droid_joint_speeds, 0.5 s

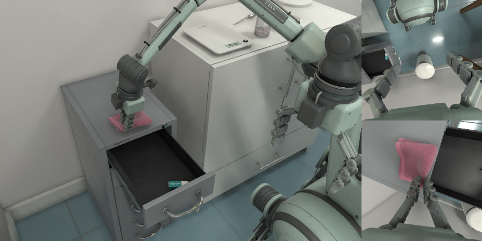R joints -39 134 12 92 105 -64 22, 540 -507 668, 0 -34 -94, 0 94 -34, 8. L joints 120 22 -85 104 121 -98 86, 407 -5 870, 0 0 -100, 0 100 0, 116. Torso joints 130. Camera 809 192 1283, -43 -64 -63, -84 54 2

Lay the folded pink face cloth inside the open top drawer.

[-0.33, 0.11, 0.31, 0.25, -0.31, -0.03, 0.62, 1.00, 0.00, 0.00, 0.00, 0.00, 0.00, 0.00, 0.00, 0.00, 0.000]
